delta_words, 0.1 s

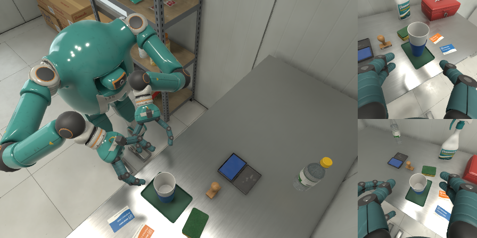R -100 666 297, 76 61 -19, -25 0 -97, 93, tips 0 -56 146, 12 54 147, -12 55 147. L -84 759 413, 23 62 -75, -96 1 -28, 94, tips 0 56 146, 12 -55 147, -12 -55 147. Camera 930, 0 82 57, 100 0 0

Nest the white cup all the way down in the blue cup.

R left 1 up 4 open 1t500500500i500500500m500500500 L right 0 open 1t500500500i500500500m500500500
